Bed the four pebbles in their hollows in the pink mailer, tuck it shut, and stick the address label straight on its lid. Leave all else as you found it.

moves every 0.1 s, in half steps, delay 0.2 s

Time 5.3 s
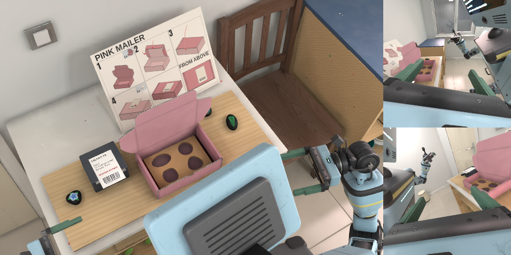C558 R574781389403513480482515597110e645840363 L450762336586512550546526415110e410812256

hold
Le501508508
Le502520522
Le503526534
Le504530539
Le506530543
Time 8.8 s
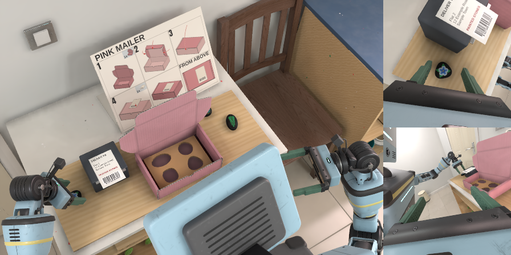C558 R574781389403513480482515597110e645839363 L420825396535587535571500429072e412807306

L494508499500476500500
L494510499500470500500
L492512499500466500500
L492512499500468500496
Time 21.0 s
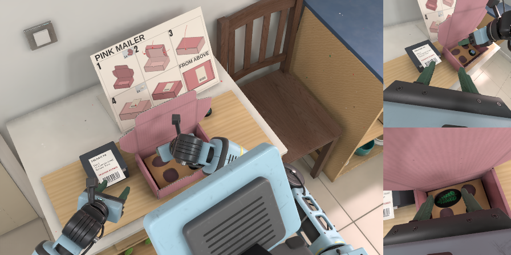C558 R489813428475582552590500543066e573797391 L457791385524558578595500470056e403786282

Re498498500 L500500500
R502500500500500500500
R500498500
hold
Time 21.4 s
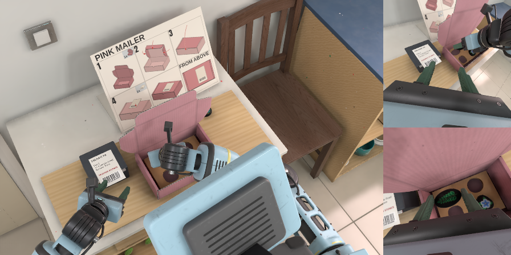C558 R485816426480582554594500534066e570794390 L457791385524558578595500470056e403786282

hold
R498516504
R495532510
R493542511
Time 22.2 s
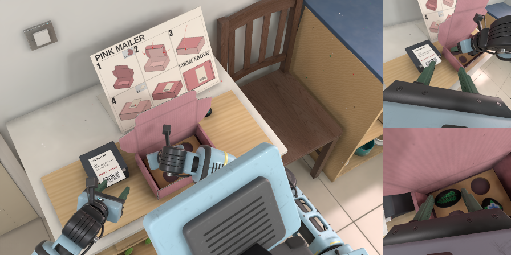C558 R484825429480582554594500535066e569798389 L457791385524558578595500470056e403786282

R502520500500500500510
R500512500500500500507
hold
R500500500
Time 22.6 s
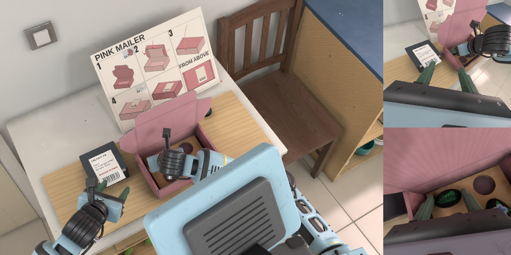C558 R484830429480582554594500535066e570800388 L457791385524558578595500470056e403786282

hold
hold
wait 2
R500478500
R504452502
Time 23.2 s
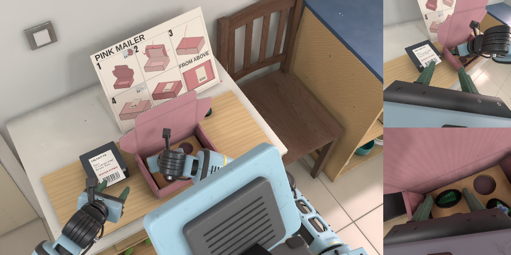C558 R484830429480582554594500535073e570801388 L457791385524558578595500470056e403786282

R519428512500498500500
R538422522500496500500
R559440536502492502500
R576466545504486502500
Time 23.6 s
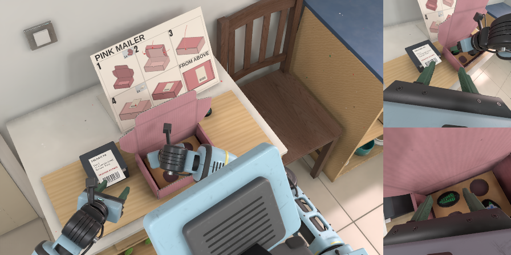C558 R485821430480582554594500535073e571796390 L456791385524558578595500470056e403786282

R586486552504482502500
R588494552506482505500
R586500552506480505500
R586500550506480505497
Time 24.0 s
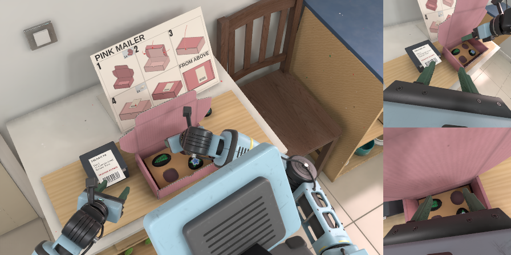C558 R501812439474580554590500544073e586794395 L457791385524558578595500470056e403786282

R588498550506480503500
R588498552506480503500
R585498554504480504500
R581500558504480504500
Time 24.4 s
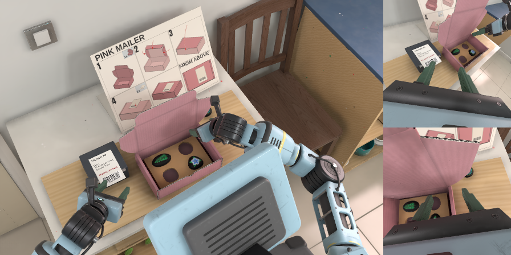C558 R519812449464577552583500556070e607798397 L457791385524558578595500470056e403786282

R558500570507474507500
R529502581507468509500
R496502582507468509500
R471498576507472507500
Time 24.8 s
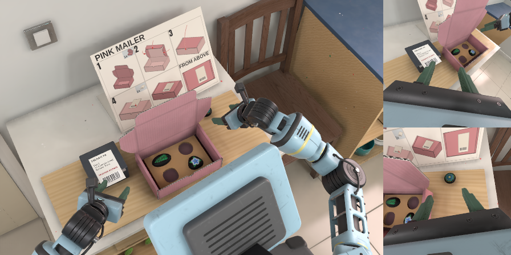C558 R535811462453574548572500569070e621799395 L457791384524558578595500470056e403786282

R462500559505478507497
R470498537504484504497
R480500522504488502500
R482498518504490502500
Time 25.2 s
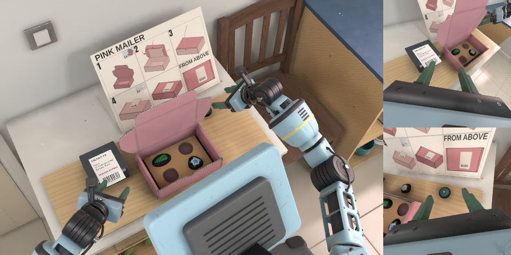C558 R532812478440569540556501583067e610796397 L456791385524558578595500470056e403786282

R482500518502492502500
R482498518502492502500
R484500521502490502500
R484500521504490504500
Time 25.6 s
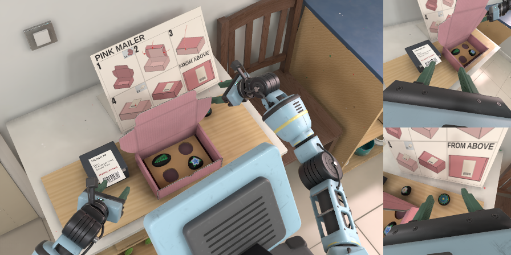C558 R528811483435567536549501587067e601792398 L457791385524558578595500470056e403786282

R479514506502490504500
R473540485502488502500
R472556475502488502500
R482560478
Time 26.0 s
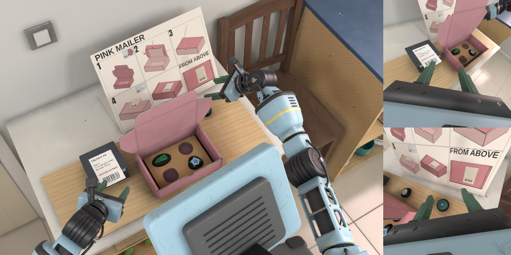C558 R525812486431565531542501591067e588785397 L457791385524558578595500470056e403786282

R488540483
R495520489
hold
hold
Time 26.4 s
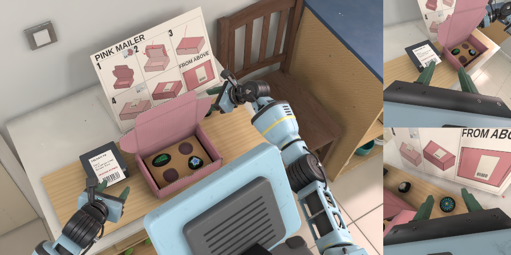C558 R520823482429564528537500593067e592795396 L457791385524558578595500470056e403786282

hold
hold
R500512498
R503524494500500500497
R503532494
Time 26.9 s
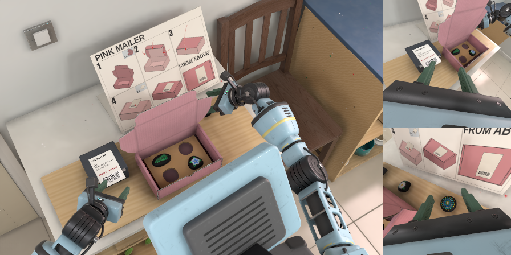C558 R520824481429564528537500593067e593796396 L457791385524558578595500470056e403786282

R503532494500500500496
R500530496
R500526498
R500514500
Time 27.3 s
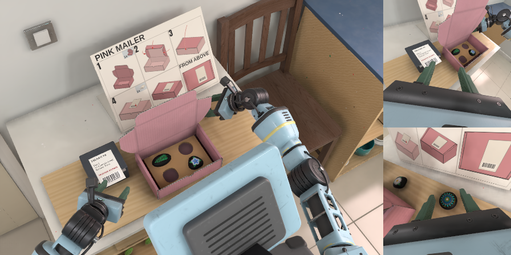C558 R520831480429564528537500593060e595800396 L457791385524558578595500470056e403786282

hold
R500500500
R500500500500500500480
hold
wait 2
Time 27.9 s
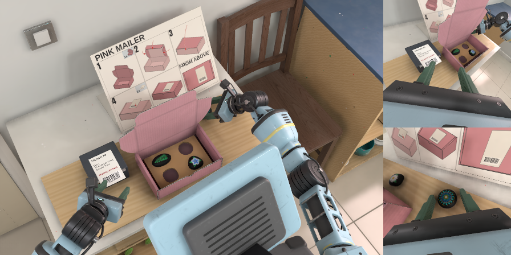C558 R520833480429564528537500593060e594802396 L457791385524558578595500470056e403786282

hold
hold
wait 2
R497480506
R497464508500502500500
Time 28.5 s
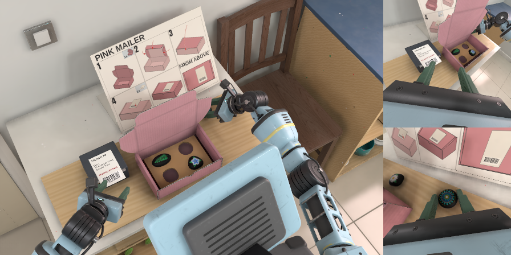C558 R520833480429564528537500593046e594802396 L457791385524558578595500470056e403786282

R504464500500510500500
R515480487500518500500
R520486480500520500500
R521484474500524500500
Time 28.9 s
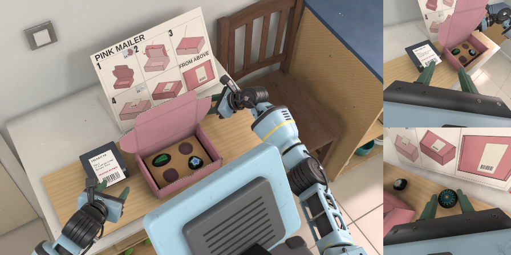C558 R520828481430564530540500592046e595800396 L456791385524558578595500470056e403786282

R525480464500532500500
R530478455500536500500e569522490
R537474447498540500500e559522487
R544470442498548500500e549516489
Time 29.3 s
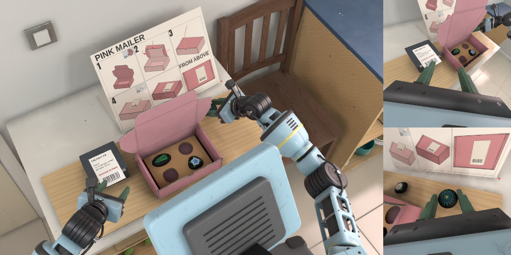C558 R525824475437564544557499582046e611805395 L456791385524558578595500470056e403786282

R538470437498552498500
R524472434498554498500
R498476436500554500500
R465484441500552500500
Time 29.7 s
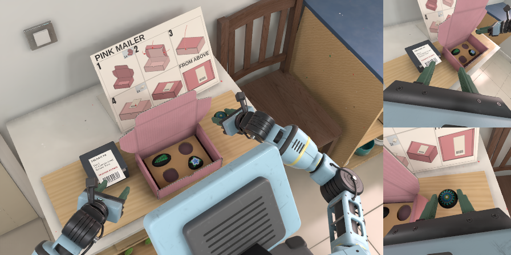C558 R534819463455564562581500559046e622809393 L457791385524558578595500470056e403786282

R437492446498546498500e398482515
R420496450498542498500e388456516
R414496452500540498500e386436511
R416498454500538500500e383432501
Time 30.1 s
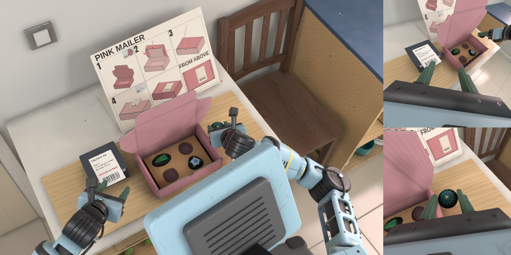C558 R528815450480564574597500526046e610808395 L457791385524558578595500470056e403786282

R427498459500532500500e396438492
R443498469498526500500e415452486
R464500481498516500500e445472487
R485500491500506500500
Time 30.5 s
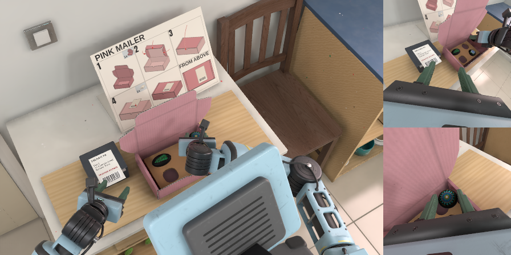C558 R511815440501564577600500498046e586795395 L456791385524558578595500470056e403786282

hold
hold
hold
R498502500
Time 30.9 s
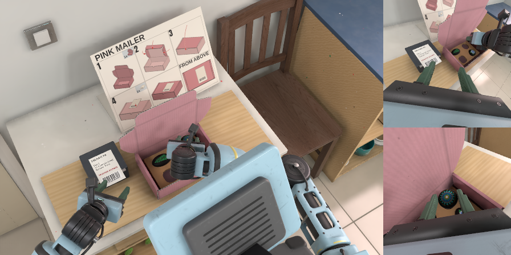C558 R506815438507564576600500491046e579791394 L457791385524558578595500470056e403786282

R496514504e498496500
R493530509e498492500
R493540513e496490500
R493542511e496492500
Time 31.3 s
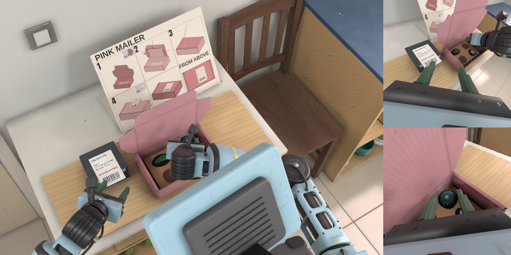C558 R506817438507564576600500491046e579791394 L457791385524558578595500470056e403786282

R495536508e496496500
R498530502e498500500
R500524500e500498500
R500522500500500500510e500498500
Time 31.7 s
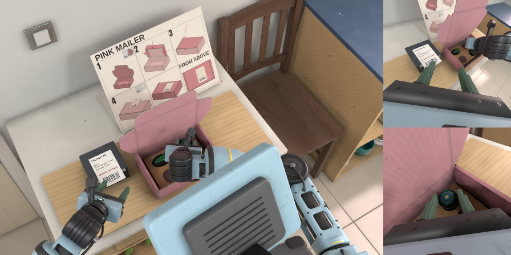C558 R504825441507564576600500491046e578790393 L457791385524558578595500470056e403786282

R500512500500500500508
R500504500
hold
hold
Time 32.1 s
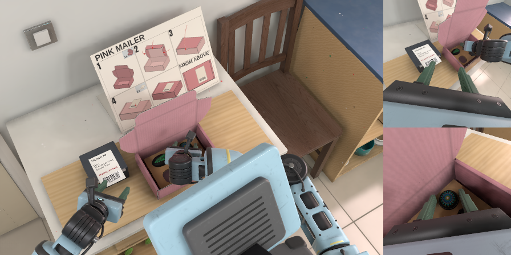C558 R504829441507564576600500491054e578790393 L457791385524558578595500470056e403787282

hold
R500476498
R502448496
R507420487
R516410477500498500500
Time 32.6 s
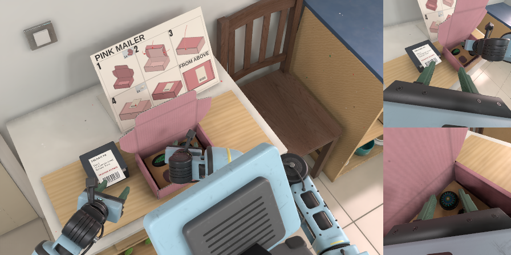C558 R505824440507564576600500491054e578787394 L457791385524558578595500470056e403786282

R530420477502484502500
R544444484502468504500
R555476495504456504500 L502500500
R558502499506448505503
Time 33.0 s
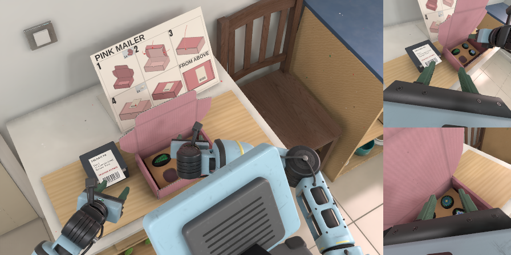C558 R509809436500563577600501499054e584780395 L456791384525557578595500470056e403786282

R560514500506444505500e646516502
R560514500506442505504e646518488
R560514498506442505500e647518474
R560516498505442507500e640516461
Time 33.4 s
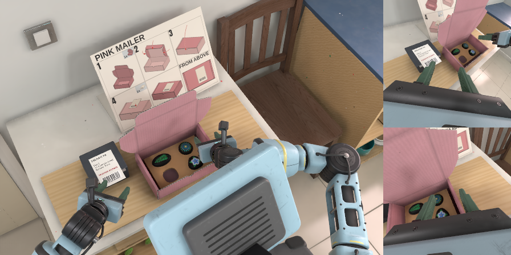C558 R522808436469560574593503537058e612781398 L457791385525558578595500470056e403787282

R561516496505442507500e627512452
R559514493506444505500e611506448
R553512495504452504503e585496454
R545508496504460504500e562486462
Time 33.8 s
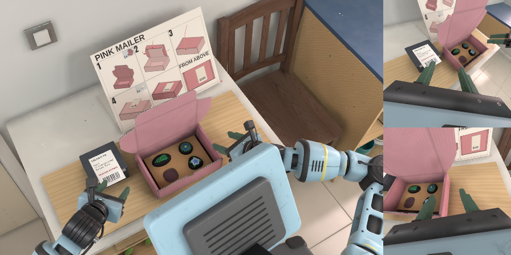C558 R535812434439556556569503572058e641784391 L457791384524558578595500470056e403786282

R540508498504464504500e549486466
R539508496504466504500
R538506498504466502500
R539510496504466502500e526528478
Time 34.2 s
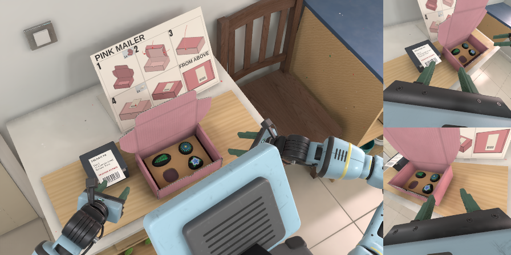C558 R544814433424553537545502589061e656782382 L457791384524558578595500470056e403787282

R535508495504468502500e515534485
R533508493504470502500
R521502494502480502500
hold
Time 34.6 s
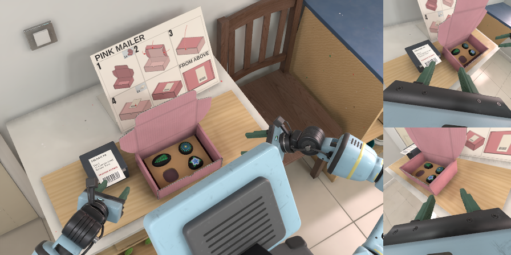C558 R552815432416551520523500597061e661787377 L457791385524558578595500470056e403786282

R500500500500498500500
hold
hold
hold
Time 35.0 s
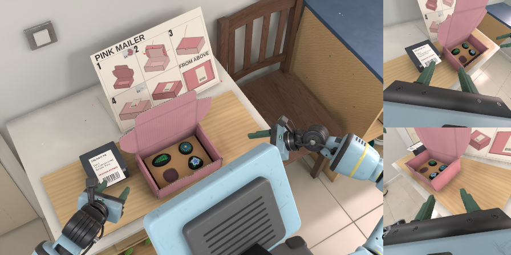C558 R554816432415550514517500599061e662789376 L457791384524558578595500470056e403786282

B501498502
B502495505
B504490509
B507486512
B509482516
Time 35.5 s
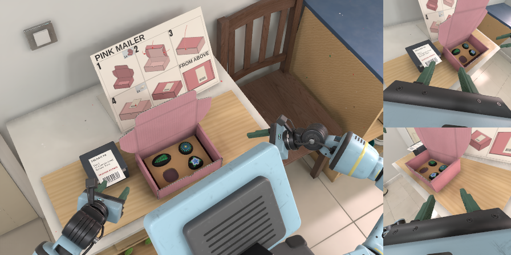C558 R553816433415550514516500599061e662789378 L456791384524558578596500471056e404786282

B511478520
B513474524
B514471526
B515469528
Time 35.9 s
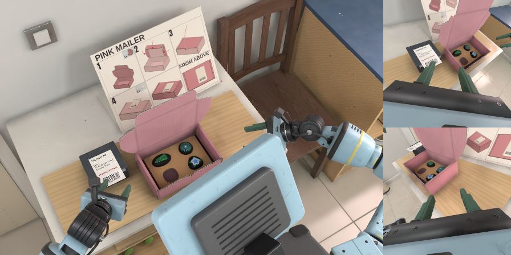C558 R552816439414550509511500599061e663789388 L457791386520557579597500476056e409786280

B517467531
B518465533
B518463534
B519462534
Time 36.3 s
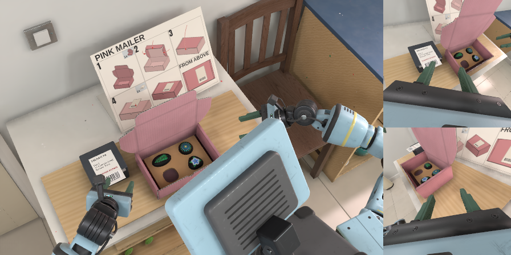C558 R548816449414550502502500600061e663789408 L459791388513557581599500485056e420786279

B519462534
B519462534
B518463534
B518465533
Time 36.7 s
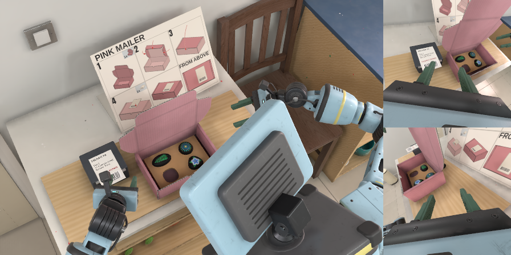C558 R543816461414550493492500600061e662789432 L461791391504558582600500495056e433786278

B517467531
B516468529
B514471527
B513474524
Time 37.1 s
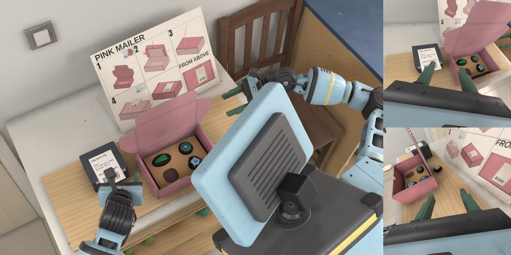C558 R537816472415550484482500598061e658789454 L462791394496558582600500505056e445786279

B511477521
B509481517
B507485514
B505489510
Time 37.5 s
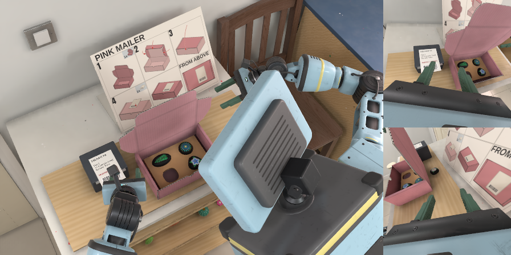C558 R532816479416550478475500597061e654789470 L462791396491558581599500512056e454786280

B503494506
hold
hold
hold
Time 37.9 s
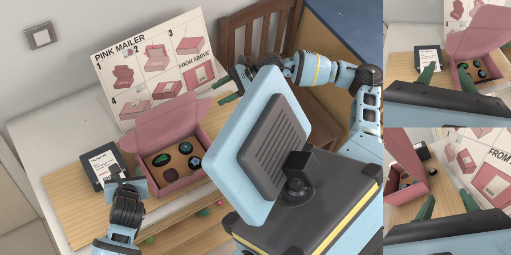C558 R530816481417550476473500596061e651789477 L462791397488558581599500514056e458786281

hold
hold
hold
R485504491500490500500
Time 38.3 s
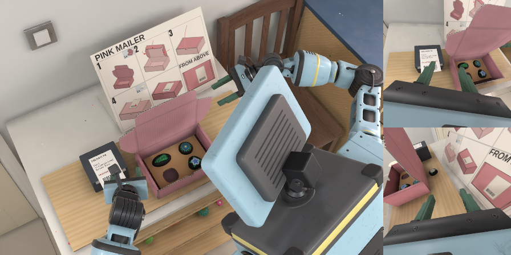C558 R530816481417550476473500596061e651789477 L462791397489558581599500514056e458786281

R465510483500480498500
R444516473500470498500
R429518463502460498500
R416520454502456498500
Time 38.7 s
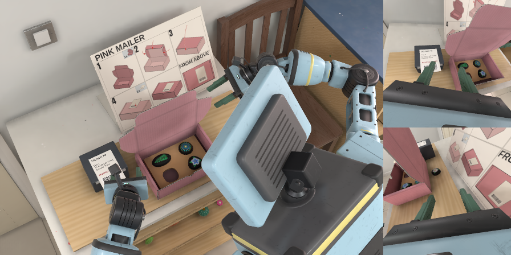C558 R525817479420551468463500593061e647790478 L462791397488558581599500514056e458786281

R408520449502458498500
R407518443500464498500e371512488
R407512441500470500500e375506478
R409510439502476500500e382500471
